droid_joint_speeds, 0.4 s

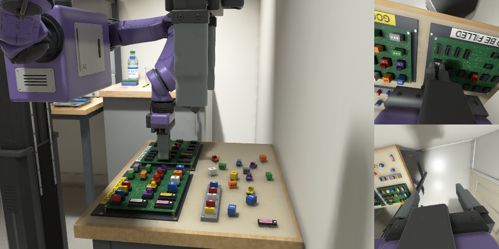R joints 123 56 56 36 -30 -126 20, 519 -632 308, 0 0 -100, 0 -100 0, 94. L joints 100 -1 64 98 76 74 74, 363 -85 38, 0 0 -100, 0 100 0, 13. Torso joints 745. Base. Camera 560 -996 357, -14 96 -24, 99 14 -1

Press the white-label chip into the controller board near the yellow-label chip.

[-0.03, -0.04, 0.01, -0.07, 0.02, -0.01, -0.02, 0.00, -0.02, -0.04, -0.07, -0.05, 0.02, -0.08, 0.02, 1.00, -0.003, 0.000, 0.000, 0.000]
